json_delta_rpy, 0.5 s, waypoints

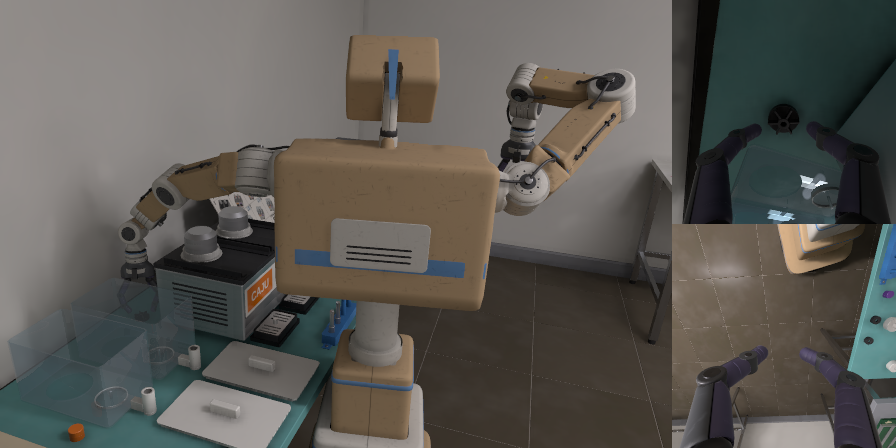R 350 -329 422, 9 -2 -100, 30 95 1, 36, tips 0 -27 146, 0 26 146. L 216 699 36, -11 -4 -99, 24 -97 1, 52, tips 0 34 146, 0 -34 147. Base. Camera -1086 -37 868, 92 12 -37, 14 -99 3

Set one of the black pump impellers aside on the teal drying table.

{"right": {"position": {"x": -0.5, "y": 0.3, "z": 0.7}, "rotation": {"roll": 0.0, "pitch": -0.3, "yaw": 0.4}, "thumb": {"thumb_x": 0.0, "thumb_y": 0.6, "thumb_z": 0.0}, "index": {"index_x": 0.0, "index_y": 0.1, "index_z": -0.1}}, "left": {"position": {"x": 0.0, "y": 0.0, "z": -20.0}, "rotation": {"roll": 0.1, "pitch": -0.1, "yaw": -0.6}, "thumb": {"thumb_x": 0.0, "thumb_y": 0.2, "thumb_z": 0.0}, "index": {"index_x": 0.0, "index_y": -0.7, "index_z": -0.1}}, "base": {"forward": 0.0, "left": 0.1, "turn_left": -0.1}}
